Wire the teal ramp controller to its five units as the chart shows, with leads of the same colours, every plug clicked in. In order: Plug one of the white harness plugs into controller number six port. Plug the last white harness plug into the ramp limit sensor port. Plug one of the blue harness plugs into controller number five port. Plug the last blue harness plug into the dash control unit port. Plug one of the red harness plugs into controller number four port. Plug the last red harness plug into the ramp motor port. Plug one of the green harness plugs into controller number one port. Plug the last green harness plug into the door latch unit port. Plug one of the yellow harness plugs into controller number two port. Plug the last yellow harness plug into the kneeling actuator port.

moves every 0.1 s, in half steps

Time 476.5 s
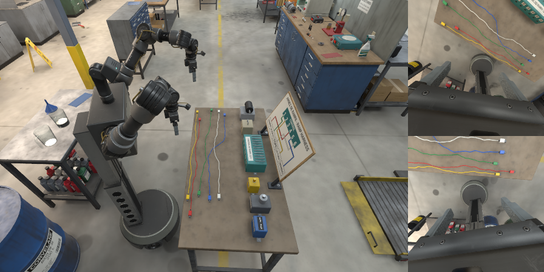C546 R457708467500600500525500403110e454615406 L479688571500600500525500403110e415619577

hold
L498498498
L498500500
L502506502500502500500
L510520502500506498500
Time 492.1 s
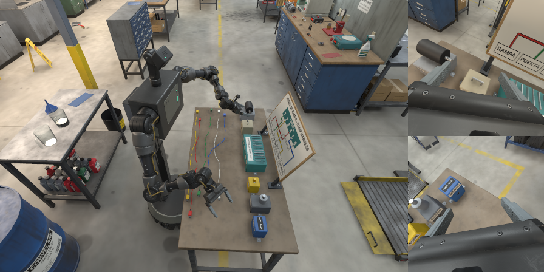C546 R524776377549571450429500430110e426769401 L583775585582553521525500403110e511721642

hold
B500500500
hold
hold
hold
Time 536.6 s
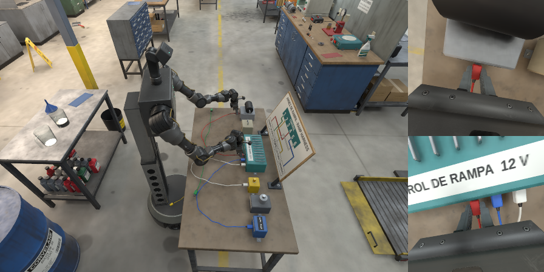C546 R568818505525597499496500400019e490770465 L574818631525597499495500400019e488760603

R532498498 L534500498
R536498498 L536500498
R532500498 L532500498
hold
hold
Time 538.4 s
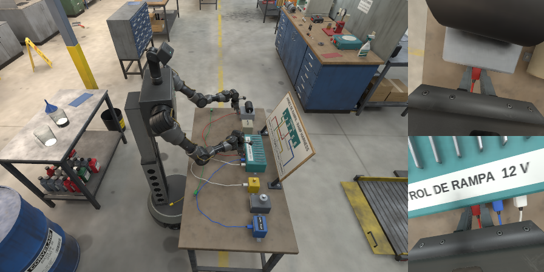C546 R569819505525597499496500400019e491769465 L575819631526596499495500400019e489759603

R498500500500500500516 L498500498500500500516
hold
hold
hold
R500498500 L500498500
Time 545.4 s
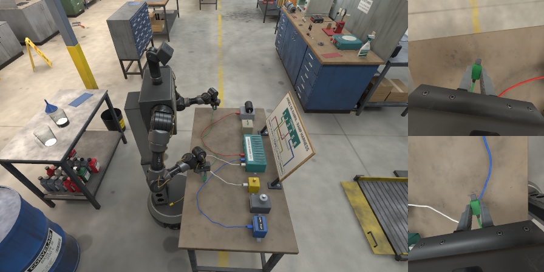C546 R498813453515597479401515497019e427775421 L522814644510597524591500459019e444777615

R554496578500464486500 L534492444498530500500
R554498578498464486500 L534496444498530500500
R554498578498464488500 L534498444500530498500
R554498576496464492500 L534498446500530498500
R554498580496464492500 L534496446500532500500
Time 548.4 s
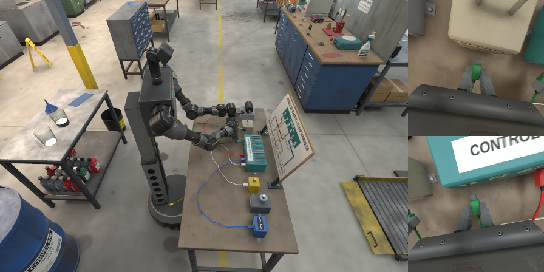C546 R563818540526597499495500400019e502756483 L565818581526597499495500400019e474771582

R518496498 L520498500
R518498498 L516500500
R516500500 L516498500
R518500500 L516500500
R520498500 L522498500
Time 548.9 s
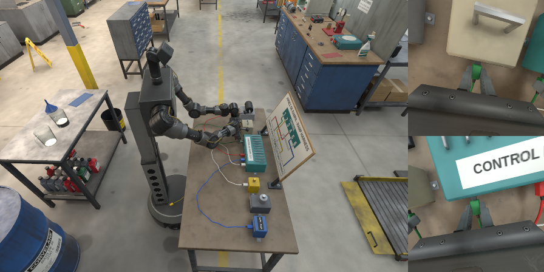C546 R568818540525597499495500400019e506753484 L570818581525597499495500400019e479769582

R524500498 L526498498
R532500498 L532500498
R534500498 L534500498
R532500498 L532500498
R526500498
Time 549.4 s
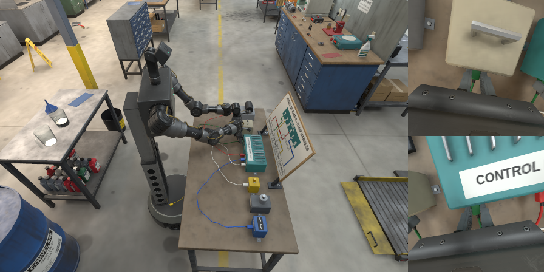C546 R571818540524597499496500400019e509748487 L573818581524597499495500400019e484765582

R526500498
hold
R524500498 L524500498
R512500498 L512500498
R498500498 L498500498
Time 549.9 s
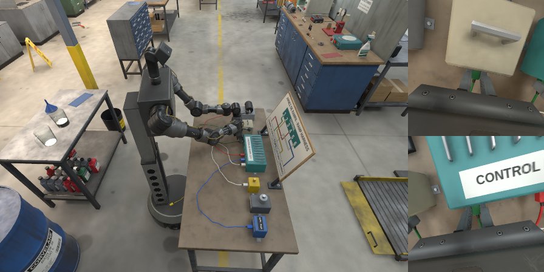C546 R571818540524597499496500400019e508749486 L573818581524597499495500400019e483766582

R496500498 L496500498
R496500498 L496500500
hold
L498498498500500500500
hold
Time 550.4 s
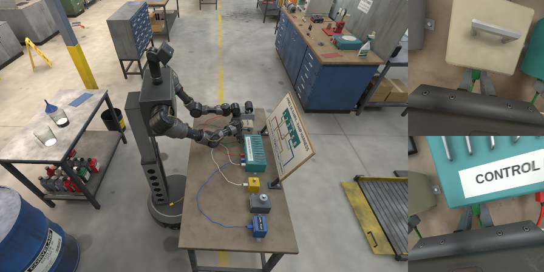C546 R571818540526597499496501400019e507751485 L573818581526597499495500400019e481767582

R496498498500500500516 L498498498500500500516
hold
hold
hold
hold
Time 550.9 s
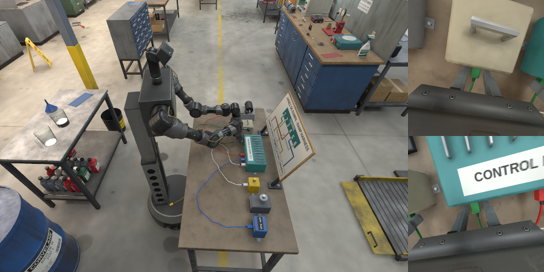C546 R570818540526597499496501400035e507752485 L572818581526597499495500400035e480767582

hold
Le502500516
R500500500 L500500500e502498526
Le506496526
Le508496522
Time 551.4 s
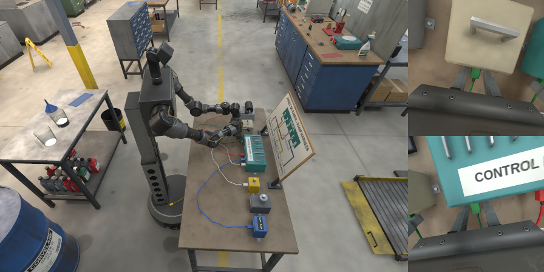C546 R570818540526597499496501400035e507752485 L572818581526597499496500400035e481767586

Le510494522
Le512490522
Le514488524
Le516486526
Le518484528
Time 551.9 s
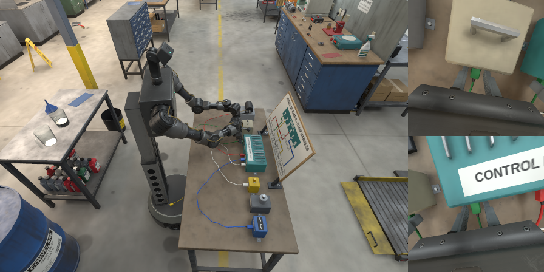C546 R570818540526597499496501400035e507752485 L572818581526597499496500400035e484764593

Le520480528
Le522478530
Le524474530
Le526472532
Le526470530
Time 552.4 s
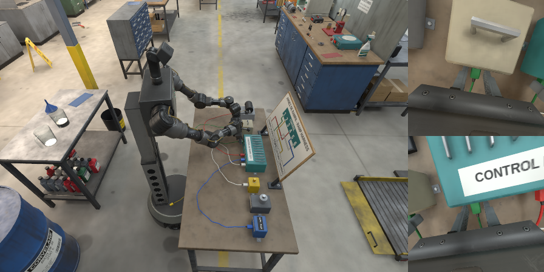C546 R570818540526597499496501400035e507752485 L573818581526597499496500400035e490758601

Le526468530
Le526466530
Le526466528
Le526464526
Le524462524
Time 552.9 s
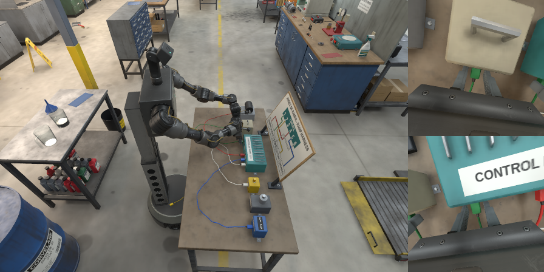C546 R570818540526597499496500400035e507752485 L572818581526597499496500400035e497750609

Le524462520
Le524460520
Le524462516
R500498500 L498494500e520466514
R500492500 L496484500e512478512
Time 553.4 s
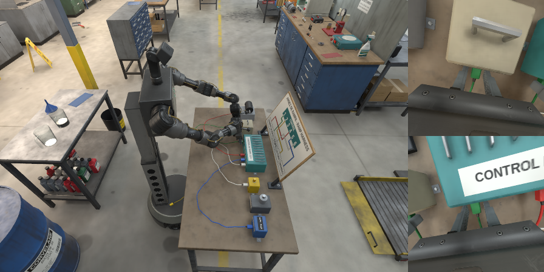C546 R570818540526597499496500400035e507752485 L572818581526597499496500400035e502740614

R496482500 L490470504e504484520
R492470500 L474454516e494486538
R486462494498502496500 L456448534e480488556
R478460482494504490500 L438456556e466484580
R470462468492506484500 L422470570502500502500e456476594
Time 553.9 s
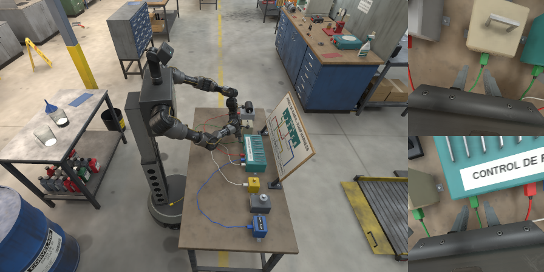C546 R567810538529596498494499400035e504756482 L564807588526597499496500400035e498736627

R464468456490508480500 L416484578504504502500e448480590
R458474448490508476500 L416492580508508504500
R454482442490506476500 L418496580514512504500e450476572
R450486438490506478500 L418498582518516506500e458452572
R448490438490504484500 L418498580518516506500e464438568
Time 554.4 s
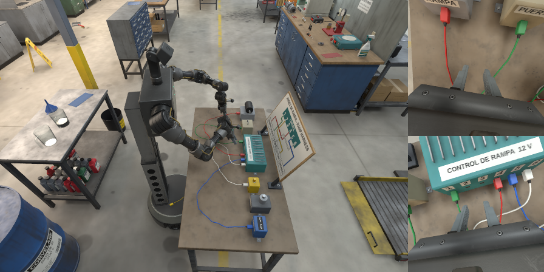C546 R556803525547587488488493401035e495767467 L542805609524597507487510401035e485728649

R446492438492500488500 L414500582518516508500e464438562
R446494438496498492500 L410500578518514508500e464440554
R446496438498496496500e444530448 L408500574518514508500e460448548
R448500436500492502500 L406500572518514510500e450466544
R454502434502488508500 L404500568516516512500e442480540
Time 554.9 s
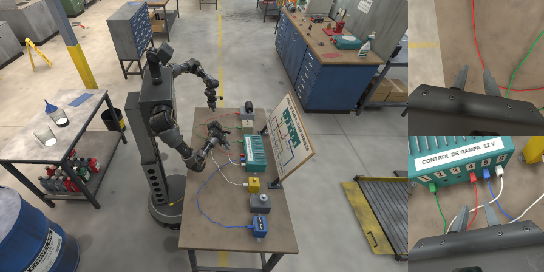C546 R542801508553584487490491401035e481775452 L518805630519596520473525407035e474715663

R460504432504486512500 L402498566514516514500
R468506430506484514500 L402498562512514514500
R482508432508484516500 L400500558512514514500
R498510432508484516500 L398500556512516514500
R514514436506486514500 L396498554510516516500
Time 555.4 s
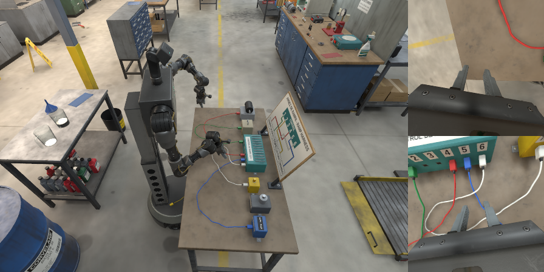C546 R535803490542591500506497400035e454782454 L491804646511595529456531416035e456710673

R526516444506490512500 L398498552508516516500
R536514456 L400500548506516516500
R540512466 L406498542506514516500
R538508472 L420496532506512512500
R530506478 L438498524504510510500
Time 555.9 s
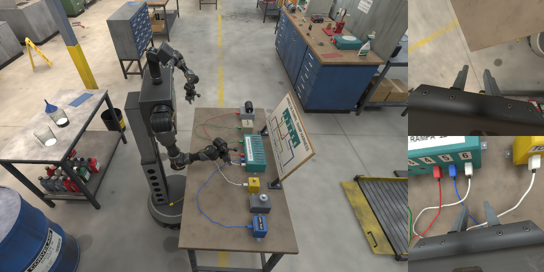C546 R544806478537593505511501401035e454782464 L465804659503594534441529425035e436703678

R518504486 L460498516502508506500
R510502494 L478500512
L490500506500502502500
R502500500
hold
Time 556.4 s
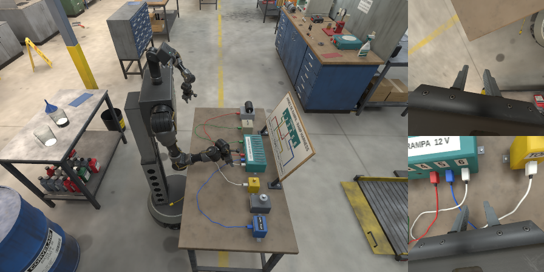C546 R546807477537593504511500401035e456782464 L459804662501594535437528427035e431700679

hold
hold
hold
B496500500
B488500500
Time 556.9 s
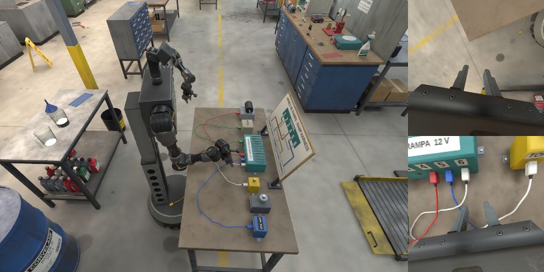C546 R546807477537593504511500401035e456782463 L459804661501594535437528427035e431700679

B478500499
B467500499
B458500500
B450500500
B444500500
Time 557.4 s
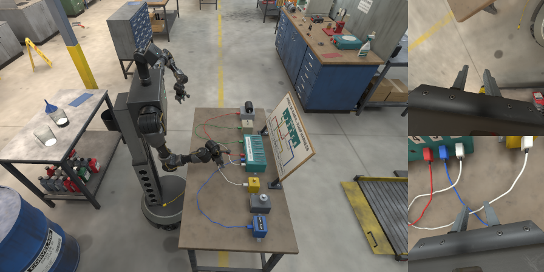C546 R527807474537593504510500401035e437782461 L441804659501594535437528427035e413700677

B438500499
B435500499
B432500500
B432500500
B432500500
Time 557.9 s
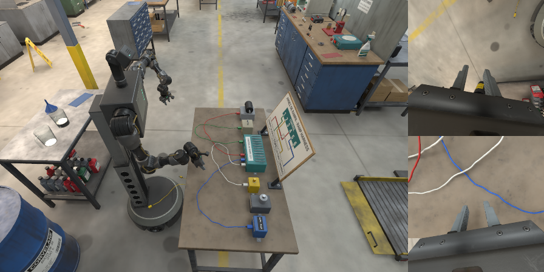C546 R492807470537593504510500401035e402782457 L405804655501594535437528427035e378700673

B434500500
B438500500
B444500499
B451500499
B459500500
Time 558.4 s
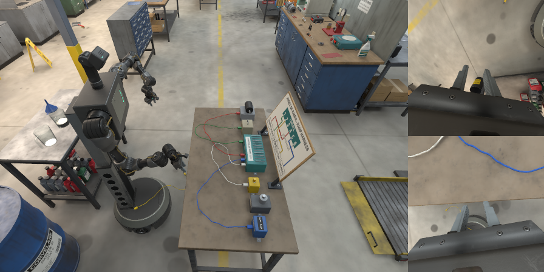C546 R460807467537593504510500401035e370782454 L374804652501594535437528428035e346700669

B469500500
B479500500
B489500500
hold
hold
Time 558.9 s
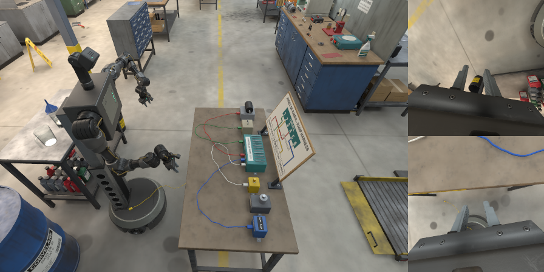C546 R450807466537593504510500401035e360782453 L364804651501594535437528428035e336700668

hold
hold
hold
hold
R496500490500504500500
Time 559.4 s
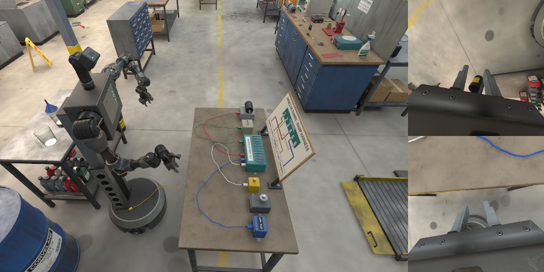C546 R451807466537593504510500401035e361782453 L364804651501594535437528428035e336700668

R492502478500508498500
R480502458500512496500
R468502438500518494500
R460502420500526492500
R454502408500530492500
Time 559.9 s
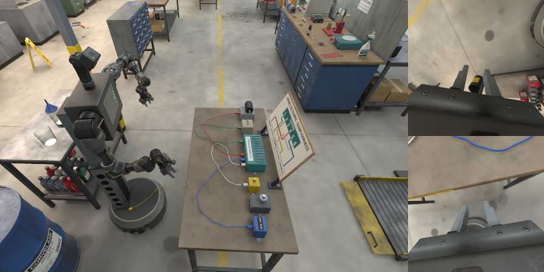C546 R444808453541591498495500400035e351783446 L364804651501594535437528428035e336700668

R454504404498532490500
R452504400498532490500
R454504400498530492500
R452504402498532492500
R452502404496530492500
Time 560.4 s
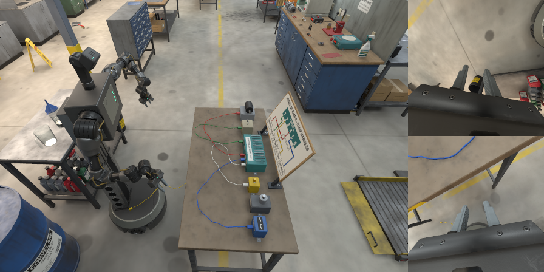C546 R431809427546587484466500406035e333781428 L364804651501594535437528428035e336700668

R456502410496528492500
R464502424496524494500
R470502440496520496500e486438372
R480502460498514496500e496446408
R488500476500508498500e502464438
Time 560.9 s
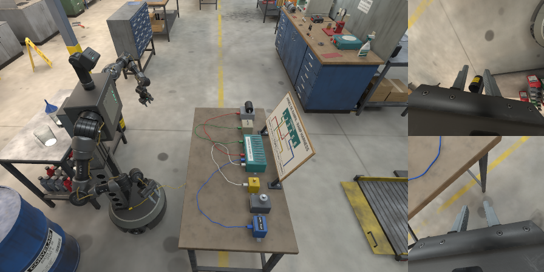C546 R422809408546584472448500415035e325766395 L364803651501594535437528428035e336700668

R494500492e502484472
R496502498e500498492
Re498504502
Re498504504
Re498502502
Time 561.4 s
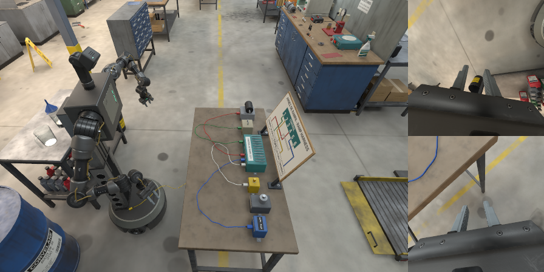C546 R421809407546584472447500415035e326764392 L364804651501594535437528428035e336700668

Re498502500
hold
L508500498500500498500
L528504490500502494500
L556506480498504486500
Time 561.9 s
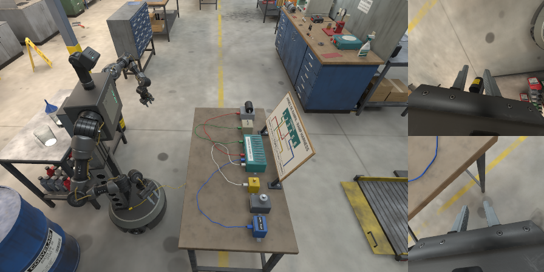C546 R421809407546584472447500415035e325765394 L368804649504594535437530428035e338701668

L584508468496504478500
L608508454496504472500e534536492
L630506440494504466500e542548484
L644502424492500460500e544560480
L656492410488496456500e546570474
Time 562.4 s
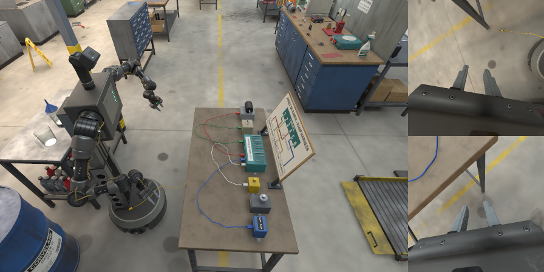C546 R421809407546584472447500415035e325765394 L401806634533590529447543427035e348712665

L658482402484492452500e542574468
Re504494488 L658470398482484450500e540584460
L644458402478476452500e534592450
Re504490484 L630452412474466454500e524596442
Re504492486 L610450430472458458500e514600434
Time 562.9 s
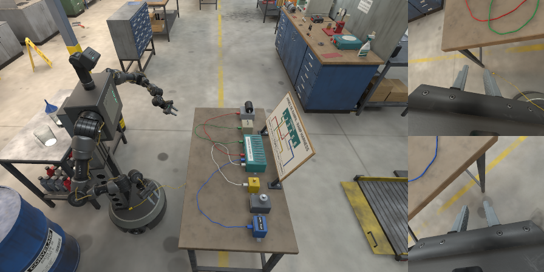C546 R421809407546584472447500415035e325766395 L439797609562575524484542411035e358735653

Re506484476 L588452454470448464500e502600428
Re506486480 L560464478468442472500e494594422
Re506486480 L532480502466438482500e486584422
Re506486480 L508496520466436490500e482572424
L484514530468434498500e476562426
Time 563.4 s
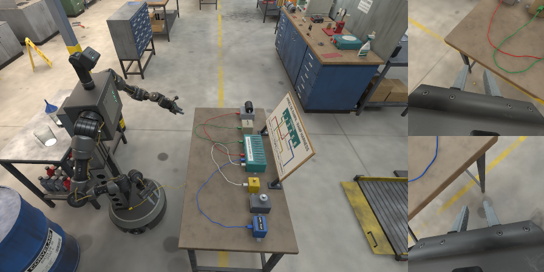C546 R421809407546584471447500415035e326765393 L450792608557573537542513410035e355761630

L462532534468436504500e470554430
L446546534470440510500e466550432
L436552532472444514500e466540438
L432552526474450514500
L434548518478458514500
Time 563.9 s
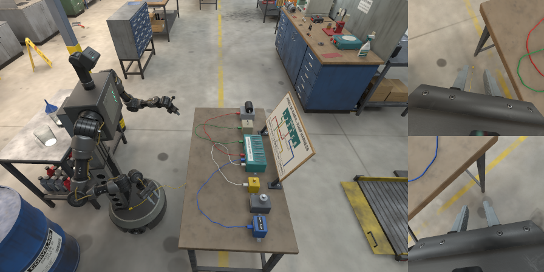C546 R421809407546584472447500415035e325765394 L435805615529588537580499441035e346774611

L442542510484466514500
L456530506488476510500
L472518504492486506500
hold
L496502500
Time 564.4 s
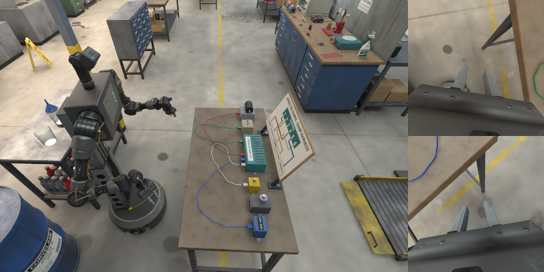C546 R421809407546584472447500415035e325765394 L426810616517593533589500454035e341778604

hold
hold
hold
R500502500e504494486 L500502502
R500508500e504500486 L500508502e502508502
R500516500e500512494 L500514500e502516502
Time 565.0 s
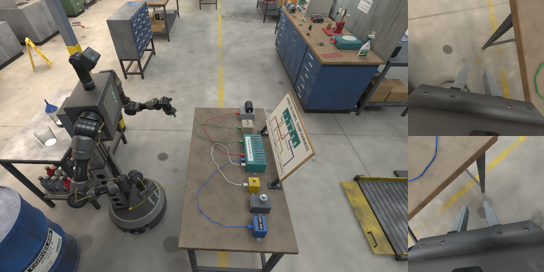C546 R421810407546584472447500415035e326765392 L426812617517593533589500453035e341778605

R500522500e498524502 L500520498e502522500
R500526500e498530502 L500526500e502528500
R500532500e500536500 L500534500500498500500e502536500
R498540502e502536494 L500540500e502540500
R500546500e508528478 L500546500e500542500
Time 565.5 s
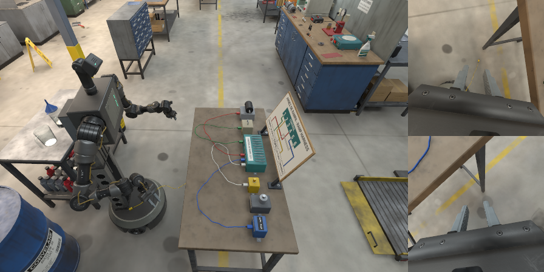C546 R421819407546584472447500415035e326772392 L426821616517593533589500454035e341786605

R500552500e516518462 L500552500e498542502
R500552500e514520468 L500550500e498542502
R500544500e504536492 L500544500e500542500
R498542502e502540498 L500542500e500542500
R498542502e500542500 L500540502e500542500
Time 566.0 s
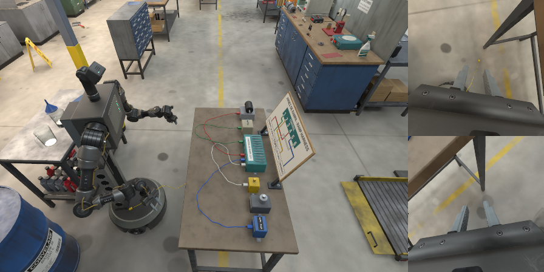C546 R421832407546584472447500415035e329780386 L426833616517593533589500454035e341797605

R500542500e498544504 L500540502e500542500
R500544500e498544502 L500542500e500542500
R500542500e502538496 L500542498e500542500
R500540500e500542500 L500540500e500542500
R500538500e496548508 L500538500e500542500
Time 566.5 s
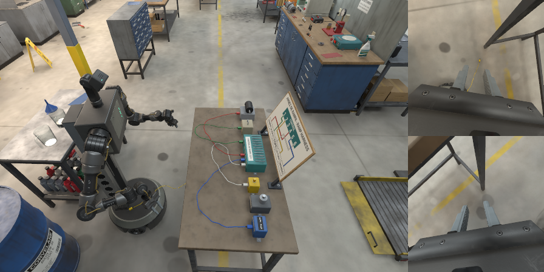C546 R421843407546584472447500415035e329791386 L426844617517593533589500454035e341809605

R500542500e498546504 L500542500e500544500
R500544500e504538494 L500544500e500542500
R500544500e502538494 L500544500e500542500
R500540500e498544504 L500540500e500542500
R498540500e496548508 L500538500e500542500
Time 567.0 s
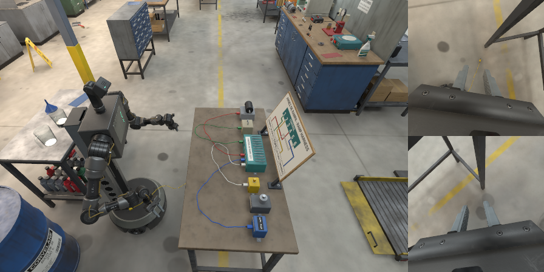C546 R421855407546584472447500415035e329803386 L426856616517593533589500454035e341820605

R500542500e502540498 L500542500e500542500
R500542500e502538496 L500544500e500542500
R500540500e498542502 L500542500e498542500
R500540500e496546506 L500540500e500542500
R500542500e504538494 L500542500e500542500
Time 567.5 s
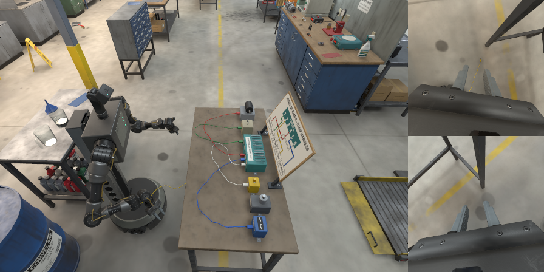C546 R421866407546584472447500415035e328814386 L426867616517593533589500454035e341831605

R500542500e502540496 L500542500e500542500
R500542500e496546506 L500540500e500542500
R498542502e500542502 L500540500e498542500
R500540500e500542502 L500540500e500542500
R500540500e500540498 L500542500e498542500
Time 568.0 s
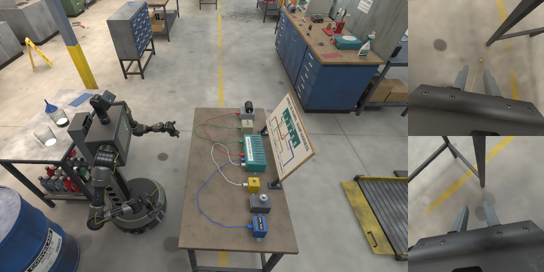C546 R421877407546584472447500415035e329825386 L426878616517593533589500454035e341843605

R500544500e502538496 L500544500e498542500
R500540500e500542502 L498542500e498542500
R500538500e496546506 L500538500e500542500
R498542500e500540498 L500542502e500542500
R500542500e500540498 L500542500e500542500
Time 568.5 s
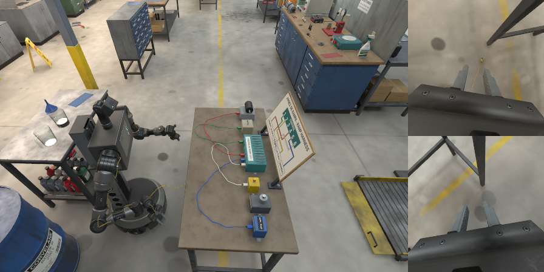C546 R421888407546584472447500415035e328837386 L426890617517593533589500454035e341854605

R500542500e500542500 L500542500e500542500
R500542500e498544504 L500540500e500542500
R500542500e502542500 L500542500e500542500
R500542500e500544502 L500540500e500542500
R500540500e498546504 L500540500e500542500
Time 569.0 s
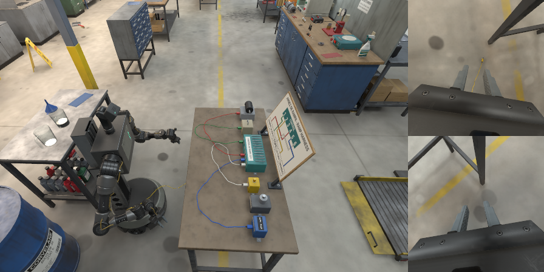C546 R421900407546584472447500415035e329848386 L426901617517593533589500454035e341865605

R500540500e496548508 L500540500e500542500
R500536500e492554516 L500538500e500542498
R500530500e484564536 L500532500e502542498
R500524500e486554532 L500524500e502534498
R500518500e494530512 L500518500e500522500
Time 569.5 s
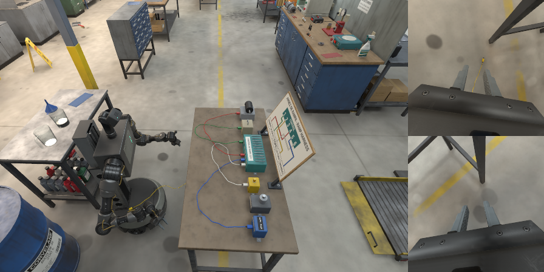C546 R421908407546584472447500415035e326863392 L426909617517593533589500454035e342876605

R500510500e500510498 L500512500e500512500
R500506500e502502496 Le500506500
Re502500496
hold
hold
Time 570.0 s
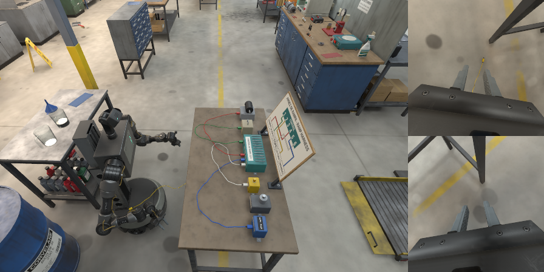C546 R421909407546584472447500415035e326864392 L426910617517593533589500454035e342877605

Re502502498 L500502500
R500506500e500506498 L500508500e500506502
R500514498e498514500 L500514500e500514502
R500522500e498522500 L500522500e500522500
R500528500e500528500 L500528500e500530500
